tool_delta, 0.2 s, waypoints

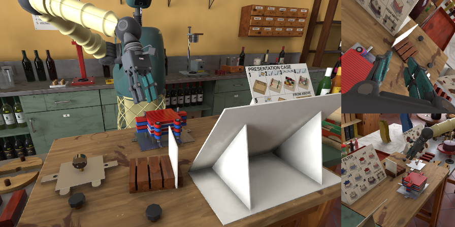R -83 171 595, 25 87 -42, -70 -13 -70, 41. Base. Camera 388, 0 36 93, 100 0 0

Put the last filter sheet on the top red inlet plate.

R523504513492505517499 B500500500
